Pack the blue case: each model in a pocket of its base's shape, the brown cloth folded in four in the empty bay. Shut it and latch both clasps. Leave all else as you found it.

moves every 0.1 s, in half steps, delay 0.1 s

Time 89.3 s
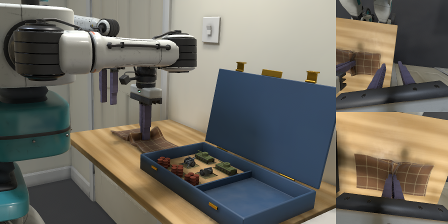C513 R482588528500600500444500583003e505513458 L445568563500600500424500565044e376495593

R500486500
R500496500
R500500500500500500490
hold
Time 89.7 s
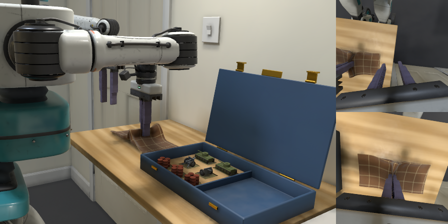C513 R482587528500600500443500582003e506512458 L445568563500600500424500565044e376495593

R500498500
R500492500
R500482500
R500466500
R501448501
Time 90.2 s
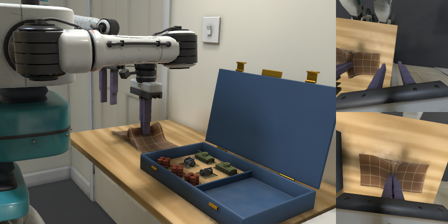C513 R482584528500600500443500582003e506510457 L445568563500600500424500565044e376495593

R501432501
R500422500
R503416497500502500500
R507414493500506500500
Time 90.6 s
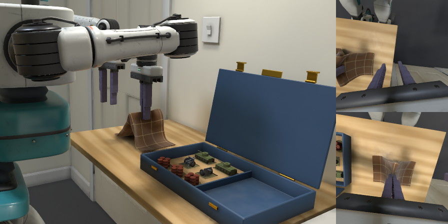C513 R482568528500600500444500583003e505501457 L445568563500600500424500565044e376495593

R514412489500514500500
R523410483500520500500
R534418474499524501500
R547430467497528500500e506460469
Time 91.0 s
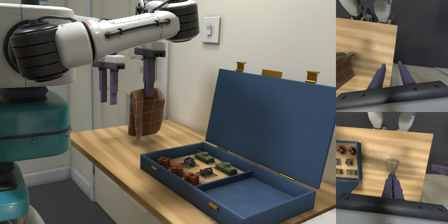C513 R486548525500600501454500589003e506492452 L445568563500600500424500565044e376495593

R556452460499530499500e514470458
R564474453500532500500e522486446
R568490449500532500500
R571498449500532500500
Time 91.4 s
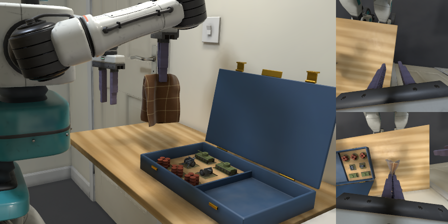C513 R499539516500600500476500597003e510488441 L445568563500600500424500565044e376495593

R569500450500532500500
R569502450499532499500
R571500449499532499500
R571500449500532500500
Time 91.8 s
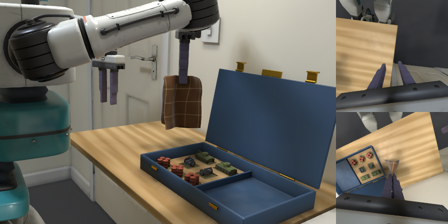C513 R514539504500600500500500600003e514489430 L445568563500600500424500565044e376495593

R569500450500532500500
R566500450499530499500
R556500457499526499500
R548500466500522500500
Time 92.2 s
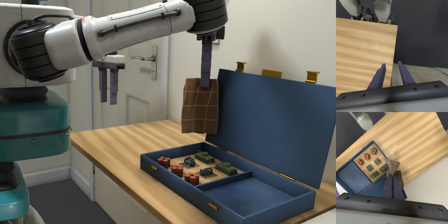C513 R529539493500600500523500597003e516490421 L445568563500600500424500565044e376495593

R534500477500516500500
R518500487499508499500
R508498494499504499500
hold
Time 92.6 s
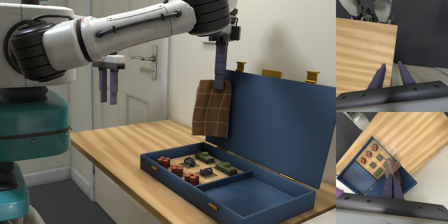C513 R536539489500600500533500594003e516491419 L445568563500600500424500565044e376495593

hold
hold
hold
hold
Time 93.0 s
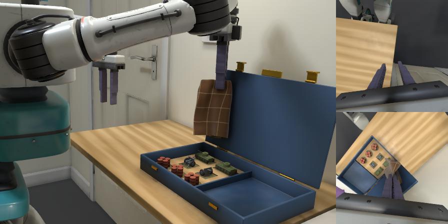C513 R536539489500600500533500594003e516491419 L445568563500600500424500565044e376495593

B500500498
B500500486
B500500469
R501500496 L501500499 B500500453
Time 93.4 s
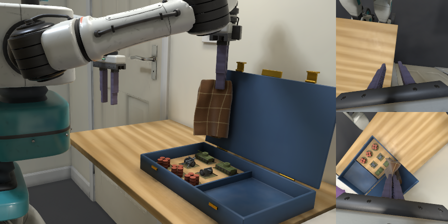C513 R536539485501600499536500593003e514490414 L448568561500600499426500567044e382495594

B500500445
R500500497 L501500499 B500500445
B500500455
B500500471
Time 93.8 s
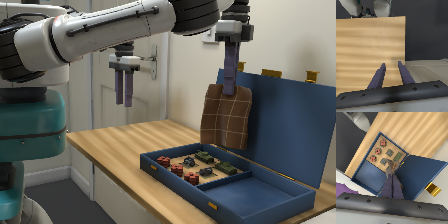C513 R539539462500600500551500586003e505491396 L464568552499600500437500578044e405494595

R500500503 L499500501
R499500504 L497500503
hold
hold
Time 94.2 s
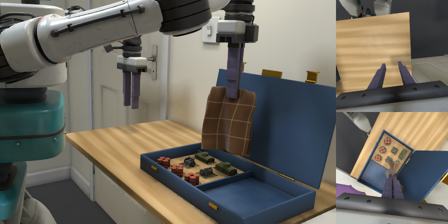C513 R539539458500600499553500585003e504491394 L467568550499600500440500580044e407495595

hold
R500500500
hold
hold
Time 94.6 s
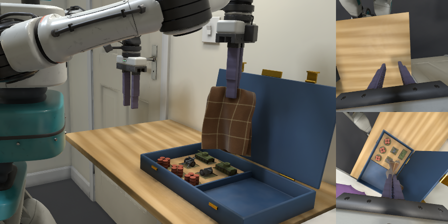C513 R539539458500600499553500585003e504491394 L467568550500600500440500580044e407495595

hold
hold
hold
hold
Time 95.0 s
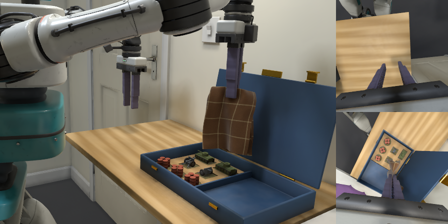C513 R539539458500600499553500585003e504491394 L467568550500600500440500580044e407495595

hold
hold
hold
hold
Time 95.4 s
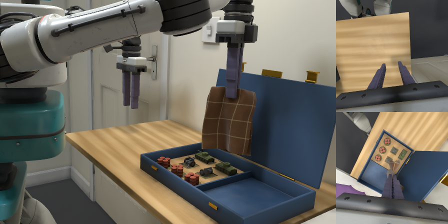C513 R539539458500600499553500585003e504491394 L467568550500600500440500580044e407495595

hold
hold
hold
hold
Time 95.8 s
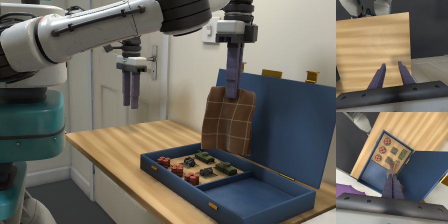C513 R539539458500600499553500585003e504491394 L467568550500600500440500580044e407495595

hold
hold
hold
R504500496500502500500
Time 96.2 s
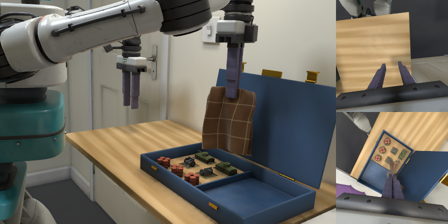C513 R539539458500600499553500585003e504491394 L467568550500600500440500580044e407495595

R510500487500506500500
R520502477500512500500
R528504469500518500500
R537504457500524500500
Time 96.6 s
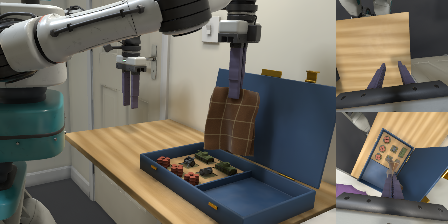C513 R542539455500600500559500581003e504491392 L467568550500600500440500580044e407495595

R542502449500526500500
R544504448500526500500
R545504449500528500500
R541502456500524497500
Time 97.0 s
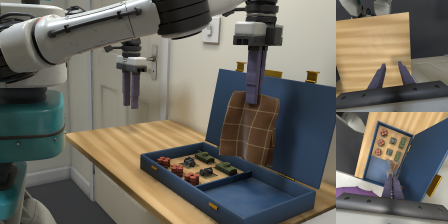C513 R551540443499600500573501568003e504492389 L467568550500600500440500580044e407495595

R532502465500520497500
R521502476500514500500
R513504484500508500500
R507514493
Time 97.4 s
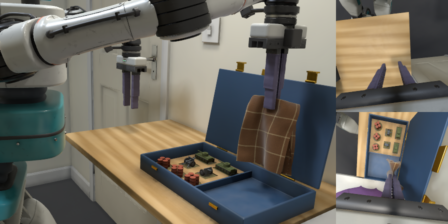C513 R557540437500600500582500558003e504493388 L467568550500600500440500580044e407495595

R501526499
R499544499
R499558499
R490564493501500499500
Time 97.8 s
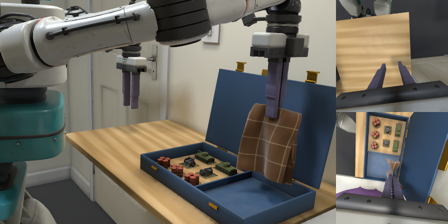C513 R558548436500600500582500557003e504497385 L467568550500600500440500580044e407495595

R482564487506500494500
R470558479507500490500
R462554473507502490500
R459552473508502489500
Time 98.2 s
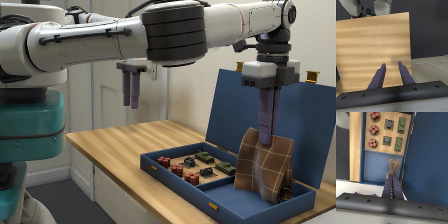C513 R553562432506600503582493557003e500504371 L467568550500600500440500580044e407495595

R458552472510500490500
R458552472510500490500e456520431
R458552472508500489500e453518436
R458552472507500490500e450520439
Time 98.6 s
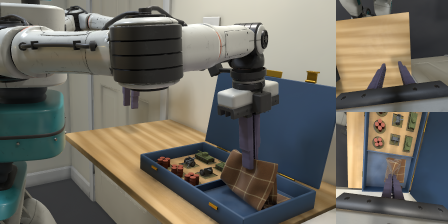C513 R544573426515598510581482556003e490509355 L467568550500600500440500580044e407494595

R460550472507500490500e452522446
R465544476507500493500e456516456
R472534480506500494500
R479526484
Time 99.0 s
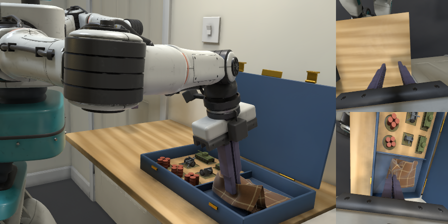C513 R535584420522596515580474555003e480513346 L467568550500600500440500580044e407495595

R483520489500500500519
R492510494500500500500
hold
hold
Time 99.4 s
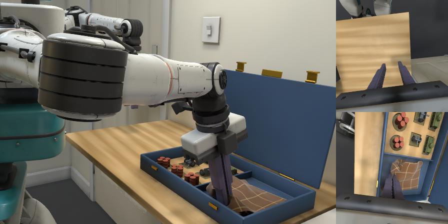C513 R532587418523596516579472555003e478513344 L467568550500600500440500580044e407495595

hold
hold
R500498500
R499488499
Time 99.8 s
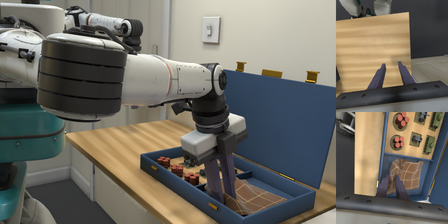C513 R532587418523596516579472555022e478513344 L467568550500600500440500580044e407495595

R496476496
R490456493
R486438492
R490424496500498500500
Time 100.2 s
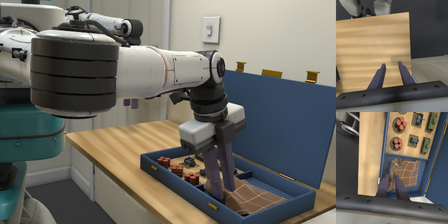C513 R530578417523596516579472554022e476511342 L467568550500600500440500580044e407495595

R499420504497494500506
R511430520496482499500
R524444535494472497511
R528454542493468496500e544474541
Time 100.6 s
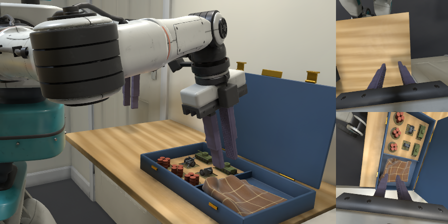C513 R532562421522596516571473565033e480508346 L467568550500600500440500580044e407495595

R528458542492466494505
R527458541492464494500
R527460541492464494505
R527462541492466494500
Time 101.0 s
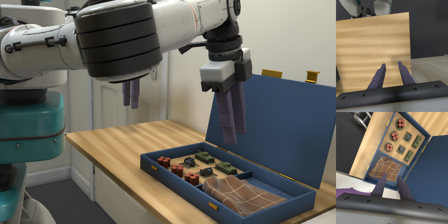C513 R539553430522596516550475583043e489503355 L467568550500600500440500580044e407495595

R526462540492466494505
R526462540492466494500
R526462540493466496505
R527462538493466496500
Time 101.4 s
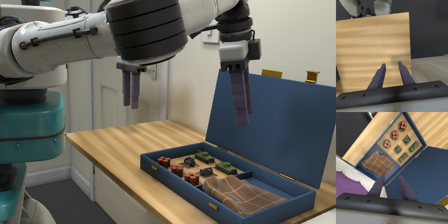C513 R544544439521597515525480595053e495498365 L467568550500600500440500580044e407495595

R527464538493466493505
R524464538493466493500
R526462540492466494505
R526462540492466494500
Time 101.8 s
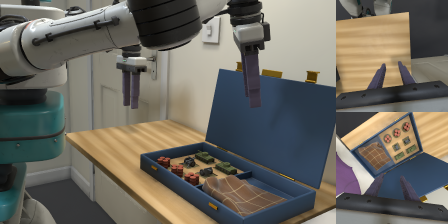C513 R550536448520597515498485599063e500494376 L467568550500600500440500580044e407495595

R526462540493466493505
R527462538493466493500
R528460540492466494505
R527460541492466494500
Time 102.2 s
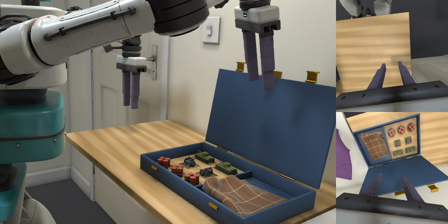C513 R556527456520597515472492595073e503489389 L467568550500600500440500580044e407495595

R527460541493466493506
R528460542493466493500
R527464541492468494500
R518486530496478496500
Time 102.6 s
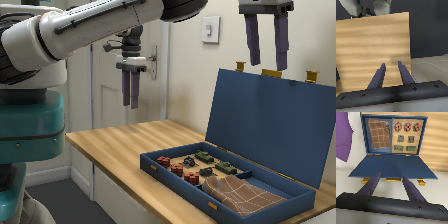C513 R562519466520597514448498585079e503484405 L467568550500600500440500580044e407495595

R511508514497488497500
R507510504
R503504503
hold
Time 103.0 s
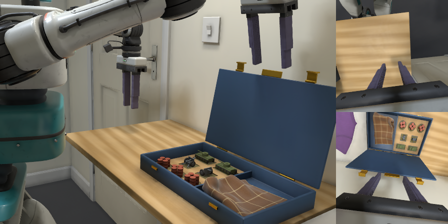C513 R563520468520597514443500582079e503484408 L467568550500600500440500580044e407495595

hold
R490500493
R477502483
R459506468500506500500
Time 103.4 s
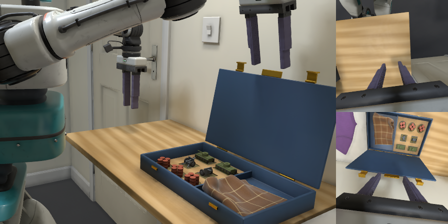C513 R561520466520597514443500582079e503485404 L467568550500600500440500580044e407495595

R446514455501512501495
R449526449501522504500
R459538448501530507491e494512435
R469544455501534510500
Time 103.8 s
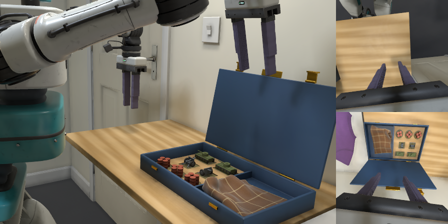C513 R550525455521597511457499590070e502487387 L467568550500600500440500580044e407495595

R477542460501536510495
R483542463500536508500
R484540465501536507496
R483538466501536507500
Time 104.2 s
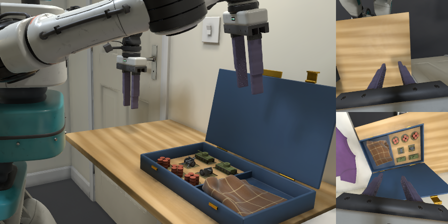C513 R546535447518598507484496599061e501491379 L467568550500600500440500580044e407495595

R483538466501534507496
R484538468501534507500
R486538466501536507496
R484538468501536507500
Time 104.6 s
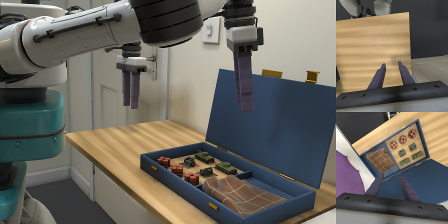C513 R543543440515599504512494599053e499495372 L467568550500600500440500580044e407495595

R483538469501534507496
R483538466501534507500
R483538466501536507496
R484538468501536507500
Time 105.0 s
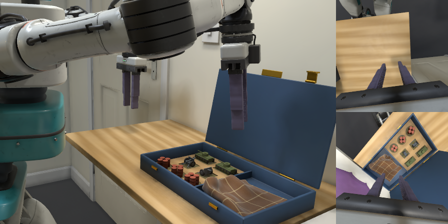C513 R539552432511599502538494592045e496499366 L467568550500600500440500580044e407495595

R484538468501536507496
R483538466501534507500e484512473
R482540468501534507495e486510477
R482540468501536507500e484512476
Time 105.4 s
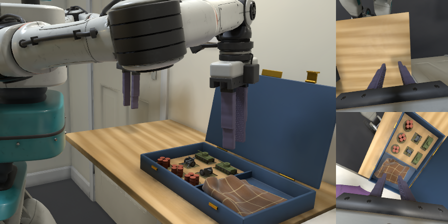C513 R535560425506600501562496578036e493502360 L467568550500600500440500580044e407495595

R482542465501536507496
R483544466500534506500
R484546470500528506500
R491540480501518504500
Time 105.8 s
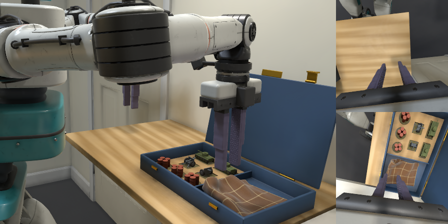C513 R531570418501600500580499560032e489506355 L467568550500600500440500580044e407495595

R497530492501508501500
R499516499500502500500
hold
hold
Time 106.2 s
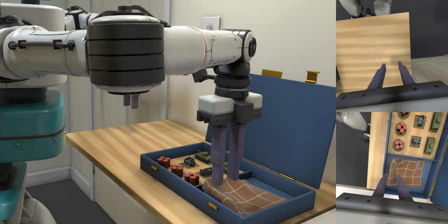C513 R531574417500600501582499557032e489508354 L467568550500600500440500580044e407495595

hold
R497510500496500504493
R494522500493500510500
R494532500494500508500
R497534500
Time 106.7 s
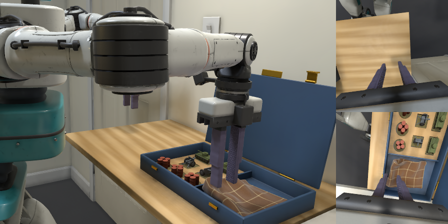C513 R530578417496600497582505557025e491509356 L467568550500600500440500580044e407495595

R497534500499500501500
R499532499
R499526499
R500518500
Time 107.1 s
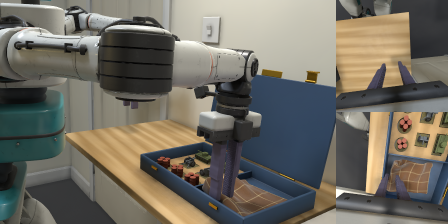C513 R530585416495600496582507557025e491511357 L467568550500600500440500580044e407495595

hold
hold
R500502500500500500490
R500502500500500500490
R499502499500500500490
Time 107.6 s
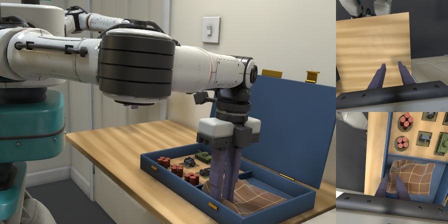C513 R530587416495600496582506557025e491512357 L467568550500600500440500580044e407495595

hold
R500502500500500500490
R501500501500500500492
R500500500500500500494
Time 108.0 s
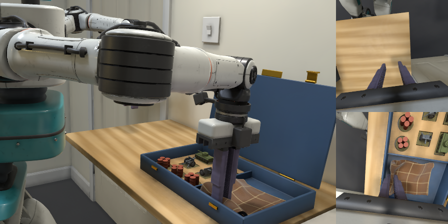C513 R529587416495600496582506557011e491512357 L467568550500600500440500580044e407495595

R500500500500500500494
R500498500500500500494
R500494500500500500495
R500488500
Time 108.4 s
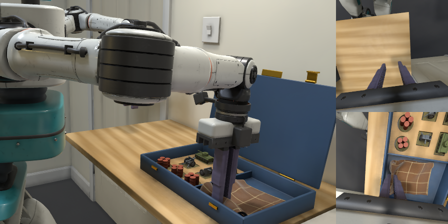C513 R529586416495600496582506557010e491511357 L467568550500600500440500580044e407495595

R500478500
R500472500
R500476500
R500484500
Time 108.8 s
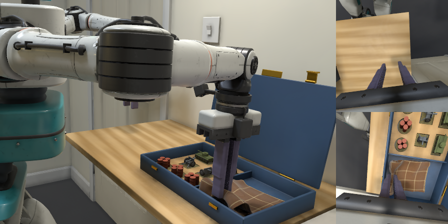C513 R529581416495600497582506557010e491510356 L467568550500600500440500580044e407495595

hold
R500498500
hold
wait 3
R500494500
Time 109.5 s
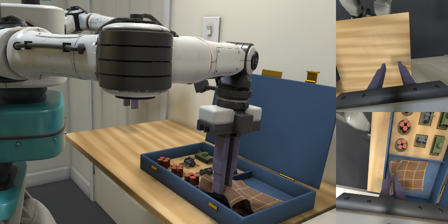C513 R529580416495600496582506557010e491510356 L467568550500600500440500580044e407495595

R500484500
R500470500501500499500
R501456499503500497500e491478492
R500442497501500496500e491478492
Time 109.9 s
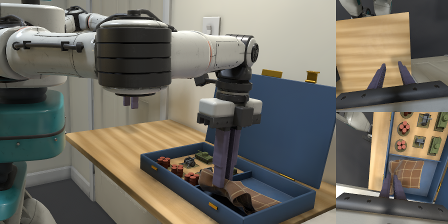C513 R530574416496600498582504557010e490507356 L467568550500600500440500580044e407495595

R500432497501500496500e494476497
R497428497e494476497
R494428494501500499500
R489430489501500499500
